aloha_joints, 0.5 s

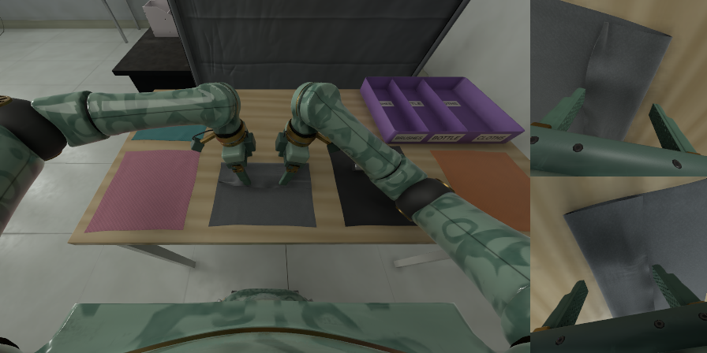R joints 62 18 -50 103 108 -134 24, 490 -52 44, 0 22 -98, -100 2 1, 90. L joints 94 28 -93 102 109 -88 10, 492 51 42, 1 -20 -98, 100 0 1, 89. Torso joints 225. Base. Head 0 57. Camera 187 0 464, 54 0 -84, 0 -100 0
[1.647, 0.484, -1.616, 1.782, 1.907, -1.535, 0.178, 0.81, 1.075, 0.320, -0.879, 1.793, 1.887, -2.333, 0.414, 0.82, 0.225, 0.000, 0.000, 0.000, -0.002, 0.999]

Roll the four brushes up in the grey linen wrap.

[1.609, 0.470, -1.619, 1.736, 1.880, -1.515, 0.140, 0.72, 1.030, 0.304, -0.862, 1.764, 1.811, -2.305, 0.347, 0.73, 0.225, 0.000, 0.000, 0.000, -0.005, 0.998]
